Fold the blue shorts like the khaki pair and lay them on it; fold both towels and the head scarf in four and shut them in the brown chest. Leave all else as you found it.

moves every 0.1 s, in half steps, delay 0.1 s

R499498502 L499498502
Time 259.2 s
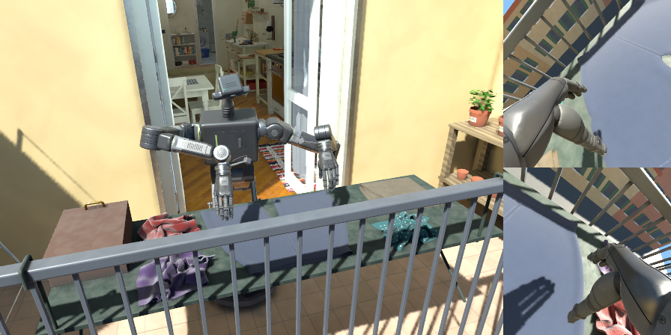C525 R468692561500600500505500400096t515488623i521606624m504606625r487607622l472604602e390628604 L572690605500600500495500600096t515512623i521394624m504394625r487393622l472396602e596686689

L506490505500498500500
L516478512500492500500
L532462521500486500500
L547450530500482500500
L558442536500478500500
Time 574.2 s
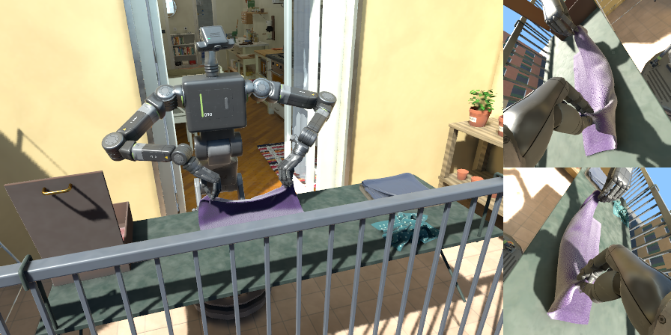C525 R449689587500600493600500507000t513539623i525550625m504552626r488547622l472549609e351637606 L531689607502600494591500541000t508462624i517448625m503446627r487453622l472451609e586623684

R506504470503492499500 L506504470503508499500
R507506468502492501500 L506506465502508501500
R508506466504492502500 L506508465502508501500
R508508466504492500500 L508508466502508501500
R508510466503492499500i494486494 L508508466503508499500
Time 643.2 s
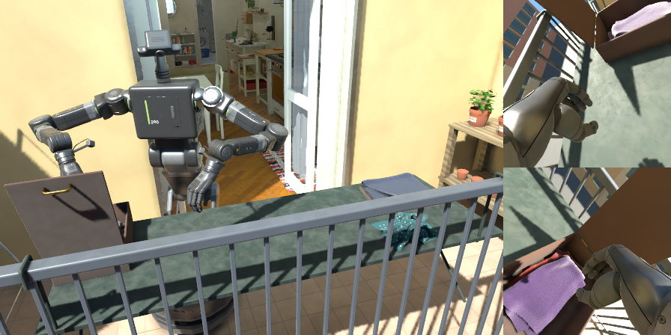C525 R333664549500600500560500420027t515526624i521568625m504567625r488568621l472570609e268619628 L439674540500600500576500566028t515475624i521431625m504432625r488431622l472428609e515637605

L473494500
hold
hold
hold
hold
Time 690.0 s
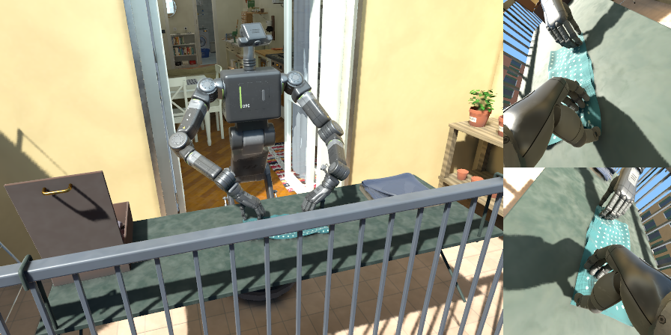C525 R490719586500600500600500496043t515519624i521579625m504575625r488573622l473575609e413649636 L559720591499600500596501528044t515482624i521420624m504426625r488427622l472425609e591654668

R492502503t502527492i500487498m500493498 L506504505t502473493i500515499m500506499
R492502503t501514496i500491499m500494499r500498500l500497500 L509504504t501487496m500505499r500503500l500503500
R494502504t500500501i500496500r500496500l500495500 Lt500500501i500506499m500504500r500505500l500506500
Rt499492504i500499501m500498501r500495500l500495500 Lt499507504i500504500r500506500l500506500
R496502503t499490504i500500501r500496500l500496500 Lt499509504i500503500m500501501
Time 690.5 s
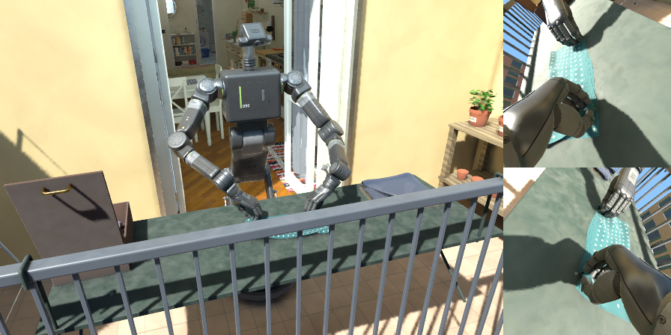C525 R489720586500600500600500496010t516543619i521570624m504568624r488569622l472571609e412649636 L560720591499600500596501528011t517457619i521430625m504432624r488432622l472430609e592654669

Rt499492503r500497500l500497500 L504504504t499508503i500502500r500503500l500503500
Rt500494502r500497500 L504504504m500500501r500502500l500503500
Ri500501500l500498500 Lt499504501i500502500
Rt500497501 Lt499504501i500502500
Rt499497501m500500501 Li500501500
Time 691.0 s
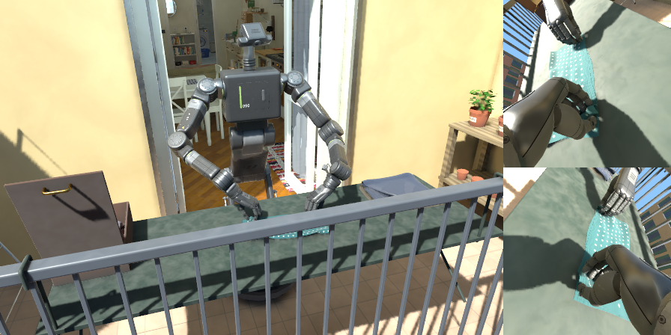C525 R488720586501600500600499496020t516534623i521571625m504566624r488564622l472567609e412649636 L560720591499600500596501528020t516467623i521430625m504434625r488436622l472434609e592654669

Lt500503501m500499500
Rt500497501 Lt500506501i500502500m500498500r500495500l501494500
Lt500511501i500497500m500491500r500491500l500489500
Lm500490500r500491500l500490500
Li500496500m500493500l500494500
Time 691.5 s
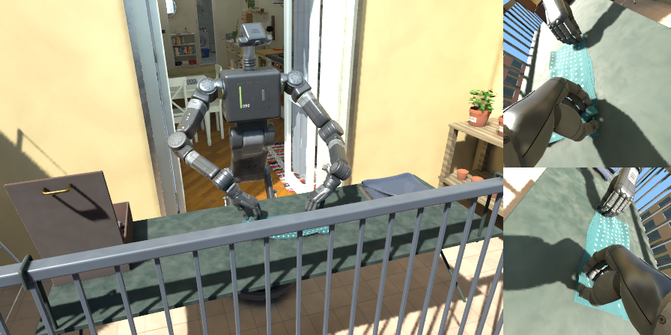C525 R488720586500600500600500496021t516533624i521571625m504566625r488564622l472566610e412649636 L560720591499600500596501528033t515476624i521428625m504427625r488428622l472426609e592654669

Lt500505500m500499500
Lt500504500
Li500497501
Lt500503500
Lt500499500i500499501r500502500l500502500
R499496502t499496501m500501500r500501500l500501500 L499496502501502498500t500496500i499500500r500504500l500505500
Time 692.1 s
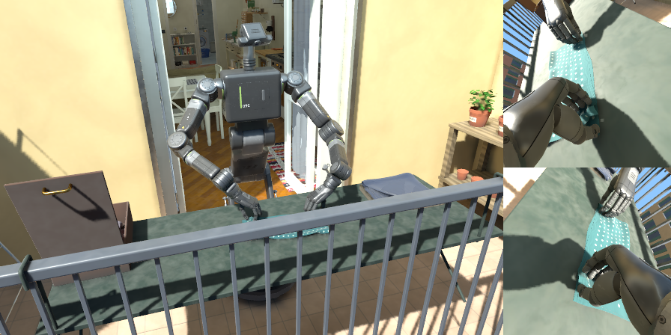C525 R488720586500600500600500496021t516533624i521571625m504566625r488564622l472566610e412649636 L560720591499600500596501528040t515481624i521427625m504426625r488426622l472424609e592654669

R499486502t499493501m500503500r500504500l500504500 L498486504t501485498i500506499m500503500
R499470502500496500500t500491500m500505500r500507500l500507500 L499470502t502475494i500512498m500506499r500503500
R501454503500494500500t500493500 L499456502499500497500t502475492i500514497m500507498r500503500l500503500
R504452504499492502500r500504500 L499452502t499509502i500497501m500500501r500498500l500498500
R504470504 L498470504
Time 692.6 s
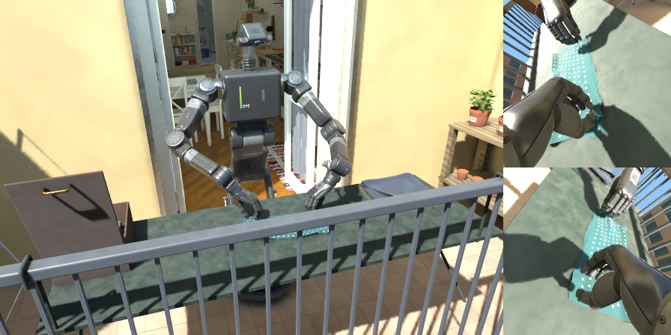C525 R488713586500600500600500499033t515523624i521571625m504571625r488571622l472573610e410646635 L560713591501600500596499527008t517458619i521438623m504432624r488431622l472429609e595652670

R503490504500498500500
Lm500499500
Li500499500
B504500498
B514499490
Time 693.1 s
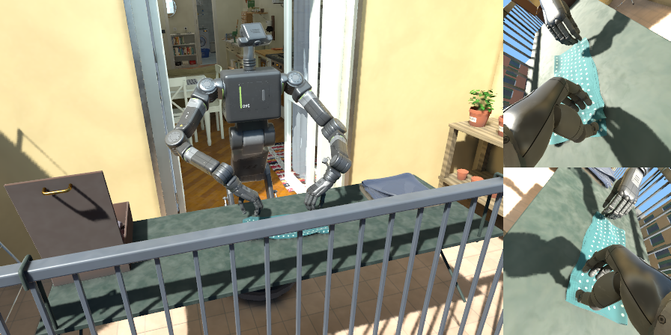C525 R489711586500600500600500500033t515523624i521571625m504571625r488572622l472573610e410646635 L560711591501600500596499527033t515477625i521429625m504429625r488428622l472427609e595652669

R500498500 B527497480
B540495471
B548495466
B550495466
B545495469
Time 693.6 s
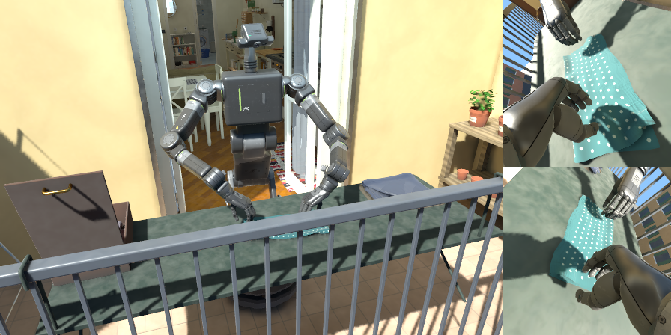C525 R478712567499600500599501490033t515523624i521571625m504571625r488572622l472573610e404646623 L549712564500600500598500517033t515477625i521429625m504429625r488428622l472427609e592652639

B535496475
B521498484
L501492512
hold
hold
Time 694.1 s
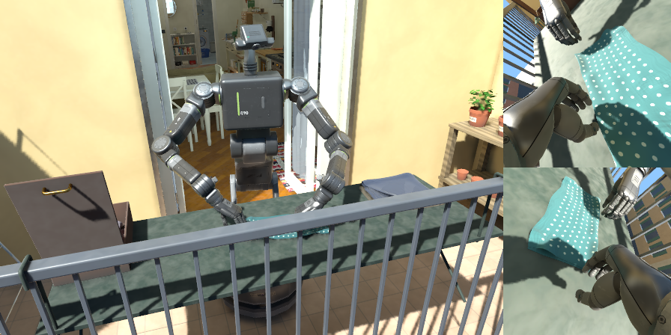C525 R471711559500600500599500485033t515523624i521571625m504571625r488572622l472573610e400646619 L543711553501600500599499513033t515477625i521429625m504429625r488428622l472427609e590652626

hold
hold
hold
hold
hold
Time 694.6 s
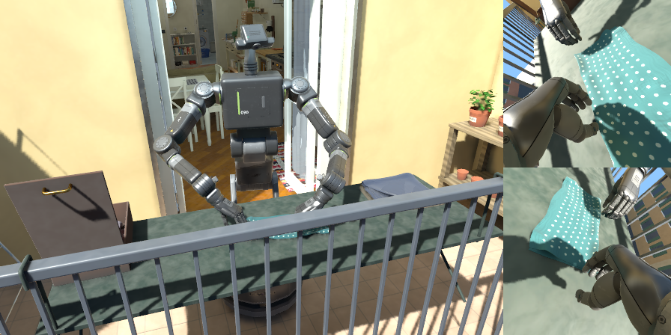C525 R472712558500600500599500485033t515523624i521571625m504571625r488572622l472573610e401646618 L543712552501600500599499513033t515477625i521429625m504429625r488428622l472427609e589652625

hold
hold
hold
R507494508500498500500t500498500i500501500m500502500r500502500l500502500 L497496501t500502500i500498500m500499500r500499500l500498500
R516490517 L492492503
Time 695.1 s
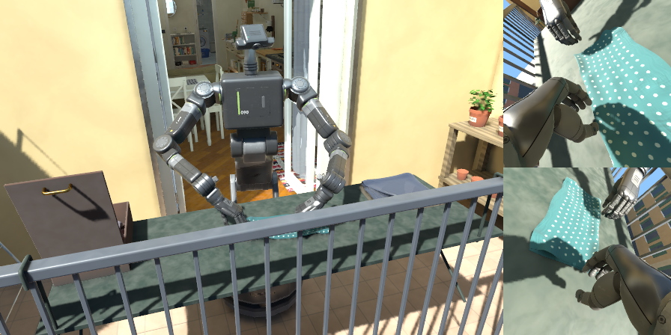C525 R472711559500600500599500485034t515523624i521571625m504571625r488572622l472573610e400646618 L543711553501600500599499513034t515478625i521429625m504428625r488428622l472426609e590652625

R526484529500496500500m500501500 L489488504
R533482537500494500500 L488486505
R539480539500492500500 L487484504500502500500
R540482540500494500500 L485484504
R542484537500494500500 L485486504
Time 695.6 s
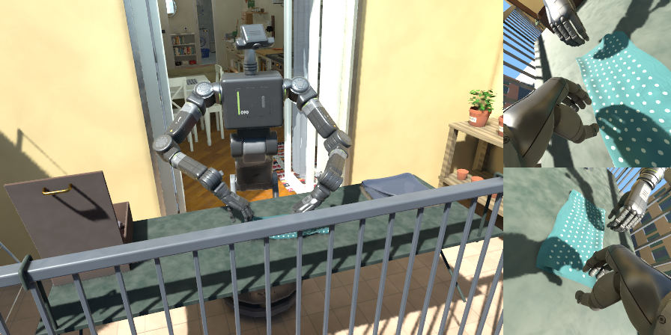C525 R480707567499600500599501490036t515521624i521572625m504573625r488574622l472575610e400646618 L540709553501600500599499512037t515479625i521427625m504428625r488427622l472425609e589652625

R542486537501494498500 L486488506
R543486535501492498500 L486490506
R545488536500492500500 L486492506
R547490532500492500500 L484492505499502502500
R547490530500494500500 L484492505
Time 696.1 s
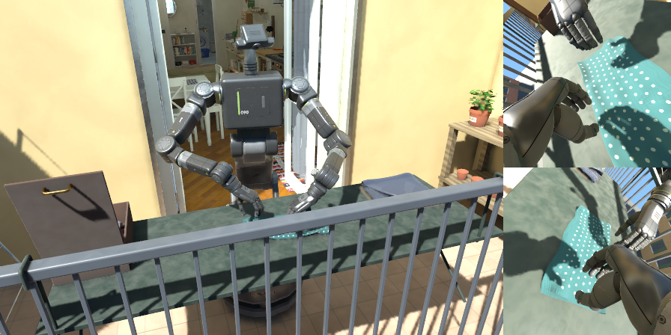C525 R491705576500600500600500496036t515521624i521572625m504573625r488574622l472575610e404647617 L536707554500600500599500511037t515479625i521427625m504428625r488427622l472425609e589652625

R550494529500494500500 L485494504
R550496529500492500500 L485496504
R551498528 L484496505500502500500
R551498523498496499500 L484496505
R552500521498496499500e536504487 L484498505
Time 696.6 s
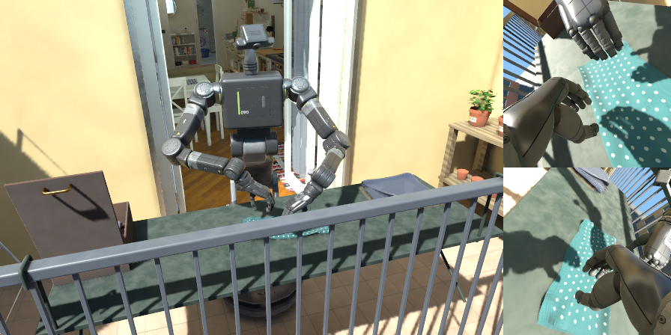C525 R504704582500600500600500501036t515521624i521572625m504573625r488574622l472575610e411650615 L533706555500600500599500510037t515479625i521427625m504428625r488427622l472425609e588652624

R552500521500496500500 L484500505
R553500520501496498500 L486500506500502500500
R552502521501496498500 L487500504
R552504521500496500500 L487500504
R550506520500496500500 L487502504
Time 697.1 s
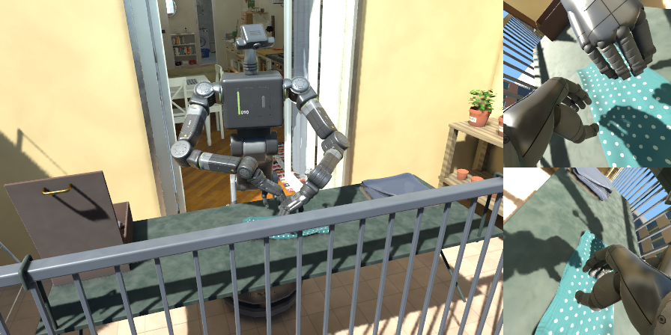C525 R517705587500600501600500505036t515521624i521572625m504573625r488574622l472575610e421651612 L529706556500600500600500509037t515479625i521427625m504428625r488427622l472425609e586653624

R546514516498494499500 L487508504500502500500
R538526514498494499500 L488516505
R522538509 L492532503
R507546504 L496544503
R497542501500500500500 L499542502
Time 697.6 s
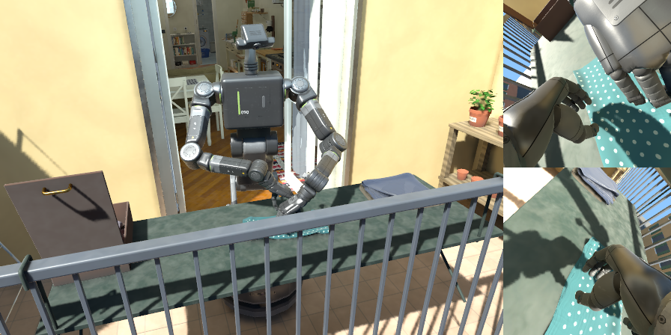C525 R525713589500600500600500508036t515521624i521572625m504573625r488574622l472575610e429655613 L527713556500600500600500508037t515479625i521427625m504428625r488427622l472425609e583655624

R496532503 L498532504
R499514502 L499516502
hold
R499498502
hold
hold
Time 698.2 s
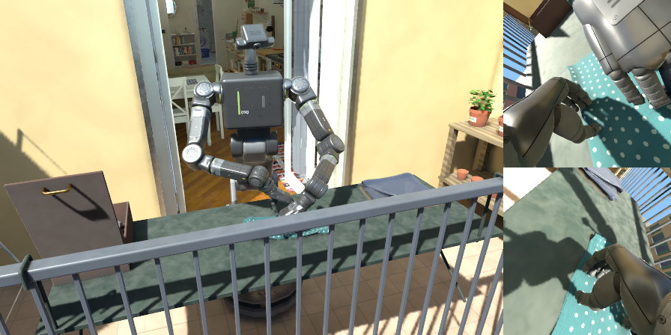C525 R524717589500600500600500508036t515521624i521572625m504573625r488574622l472575610e430656614 L527717556500600500600500508037t515479625i521427625m504428625r488427622l472425609e582656624

hold
hold
L497496501
hold
L497496501
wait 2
R499500502
R499502502 L499502502
R499504502 L499504502
R499504502 L499506502
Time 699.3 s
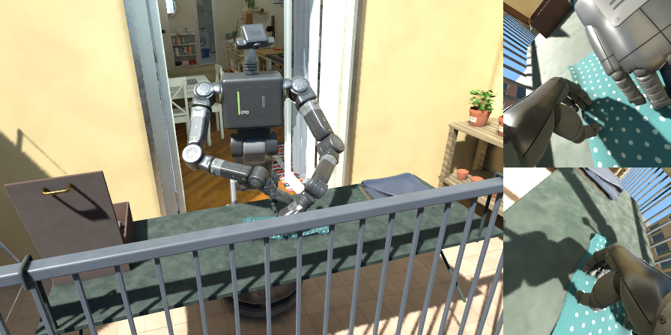C525 R525718589500600500600500508036t515521624i521572625m504573625r488574622l472575610e430656614 L527718556500600500600500508037t515479625i521427625m504428625r488427622l472425609e581656624

R499506502 L497506501
R499506502 L497506501
R499506502 L499506502
R499504502 L499504502
R499504502 L499504502
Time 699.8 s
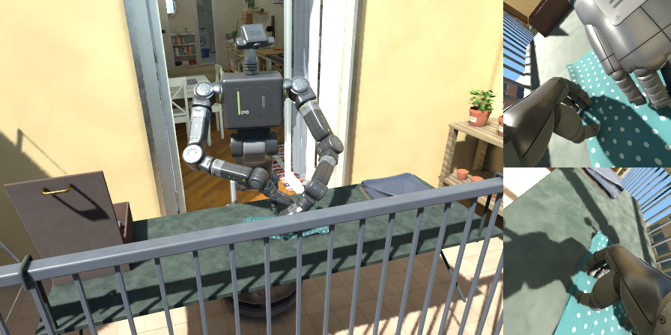C525 R525719589500600500600500508036t515521624i521572625m504572625r488574622l472575610e431657615 L527719556500600500600500508037t514479625i521427625m504428625r488427622l472425609e580656624

R497506501 L499506502
Ri500501501
R497504501 Lt501499500m500499500
Ri500502501m500501500
hold
hold
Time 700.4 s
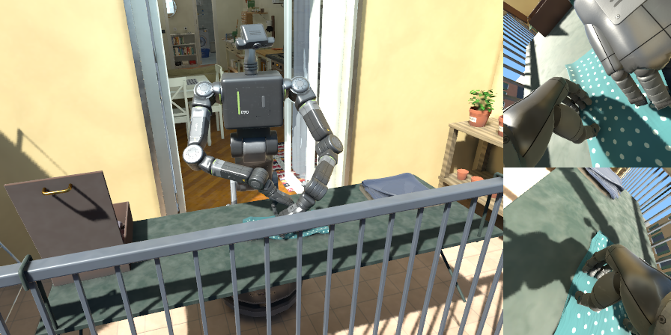C525 R525719589500600500600500508037t515521624i521571626m504573625r488574622l472575610e431657615 L527720556500600500600500508037t515480625i521427625m504427625r488427622l472425609e580656624

hold
Rt500505500i500495500m500496500r500495500l500496500 Lt500494500i500505500m500504500r500506499l500505500
hold
Ri500494500m500496500r500495500l500496500 Lm500504500r500506500l500505500
Rt500505500i500494500m500496500r500495500l500495500 Lt500495500i500505500m500504500r500505500l500505500
Ri500494500m500496500r500495500l500495500 Lt500495500i500505500m500504500r500504500l500505500
Rt500504500i500494500m500496500r500495500l500495500 Lt500495500i500505500m500504500r500505500l500505500
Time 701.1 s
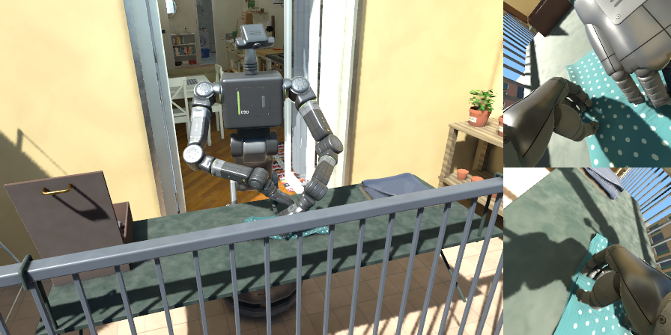C525 R525719589500600500600500508024t515526624i521564626m504566625r488566622l472568610e431657615 L527720556500600500600500508026t515474625i521433626m504433625r488436622l472432609e580656624

Rt500505500i500494500m500496501r500495500l500494500 Lt500494500i500506500m500504501r500505500l501506500
Rt500505500i500494500m500496501r500495500l500494500 Lt500493500i500506500m500504501r500505500l501506500
Rt500505500i500494500m500495500r500495500l501494500 Lt500493499i500506499m500505500r500505500l500506500
Rt500505500i500493500m500494500r500495500l501494500 L501504503t501496499i500507499m500506499r500505500l500505500
Rt500505500i500493500m500494500r500495500l500494500 Li500506499m500506499r500505500l500505500
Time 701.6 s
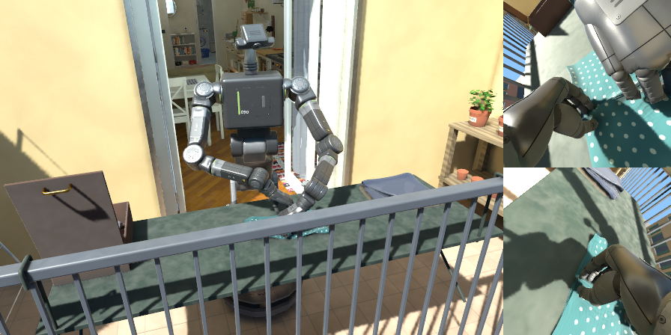C525 R525719589501600500600500508011t515532625i521556626m504559625r488558622l473560610e431657615 L527719556500600500600500508014t514469625i521441625m504440625r488443622l472441609e580656624

Rt500506500i500493499m500495500r500495500l500494500 Li500504500m500505500r500505500l500506500
Rt500506499i500493498m500494499r500495500l500494500 L498506504i500504500m500505500r500505500l500506500
Rt500505499m500494499r500495500l500494500 Li500504500m500505500r500505500l500506500
Rt500502499i500497499m500495500r500495500l500495499 Li500504500m500505500r500505500l500505500
R496504503m500495500r500495500 Li500505500m500505500r500504500
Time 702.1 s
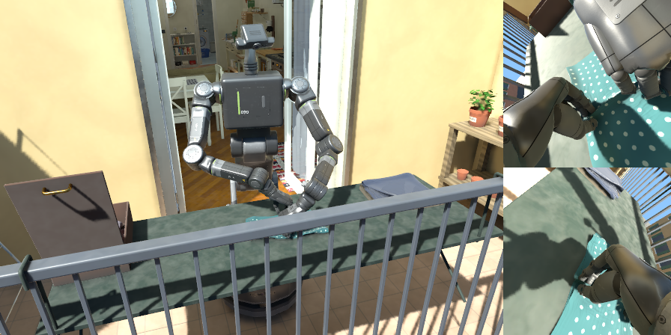C525 R525719589500600500600500508004t515533625i521552626m504552626r487551622l472550610e431657615 L527720556500600499600500508008t515470625i521447625m504447626r488450622l472450610e580656624

Rm500494499 Li500505500m500506500
Rt501510498i499495498m500498499 Li500505499m500505500
R495506502t502521493i499489496m500497497 Lt501486497i499505498m500503499
Rt503531488i498484493m501494496 Lt502475492i499510496m501504497
Rt504532486i498482492 Lt503467487i498514493m501506495
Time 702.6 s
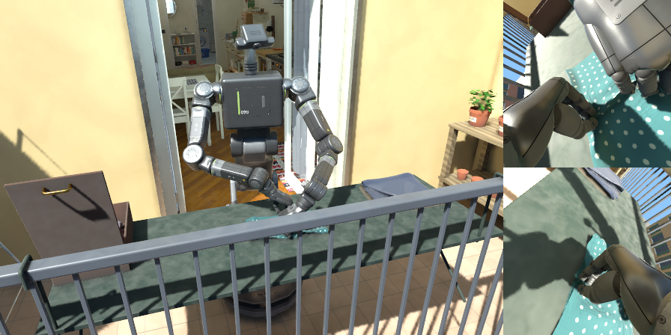C525 R525719589500600500600500508002t515534625i523551626m504551625r487548622l472549609e431657615 L526720556500600499600500508000t515466624i521452625m504451625r488453622l472451609e580657624

Rm501492496 Lm501507496
Rt502533486
R496504503i496482492 Lt503472488
L503506504
hold
Li497515493m500508496
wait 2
R496506503
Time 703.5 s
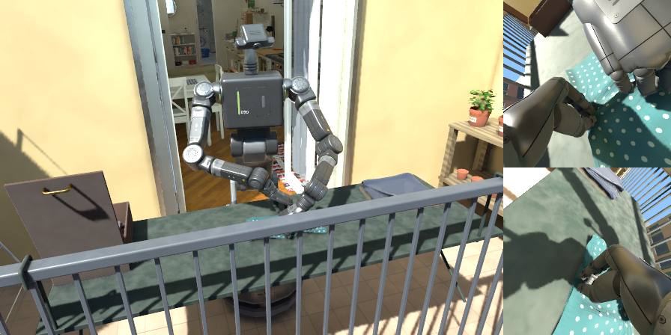C525 R525719589500600500600500508002t516535625i523552626m505551625r487548622l472549609e431657615 L526720556499600500600501508000t514464624i520451625m503451625r488453622l472451609e580657624

Lt504472488i499516493
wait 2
Lt504471488m501509497
Li498516492m501509496
hold
L504506502t504470487i498517492
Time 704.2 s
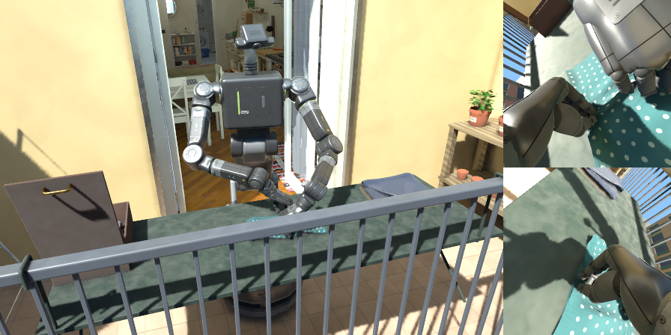C525 R525719589500600500600500508002t516535625i523552626m505551625r487548622l472549609e431657615 L526720556499600500600501508000t515464624i521451625m502452625r488453622l472451609e580657624

hold
hold
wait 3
R497496501 L504496502
R497488501 L504486502
R497474501m500491496 L502472501
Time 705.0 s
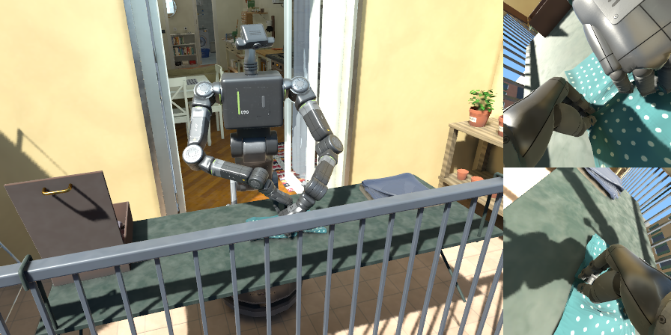C525 R524718589500600500600500508002t516535625i523552626m505551625r487548622l472549609e431657614 L527719556500600500600500508000t514464624i520451625m502452625r488454621l472451609e581656624

R497462501 L499460502
R497456501 L498454504
R499454502i496480491 L500454504501500498500
R500454500t503532486 L499454502
R498456499 L499456502
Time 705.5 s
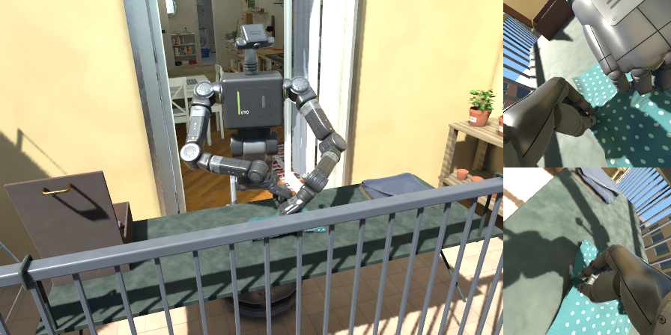C525 R525709589500600500600500508002t516535625i522552626m505551626r487548622l472549609e429654612 L527709557500600500600500508000t514464624i520451625m502452625r488454621l472451609e584654624

R497458501 L501456503
R499456502 L501456503
R499456502 L500454504
R499456502502498501500 L500456504
R499456502 L501456503500498500500
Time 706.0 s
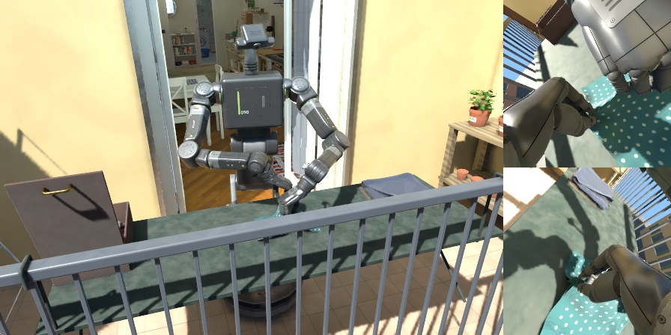C525 R524698589500600500600500508002t516535625i522552626m505551626r487548622l472549609e427650609 L527698557501600500600499508000t514464624i520451625m502452625r488454621l472451609e587651623

R501456503500496500500 L501456503500496500500
R501456503500496500500 L501454503
R498454504499496502500 L503454504502496501500
R500454504500496500500 L503456504500496500500
R500456504500496500500 L504456504500496500500
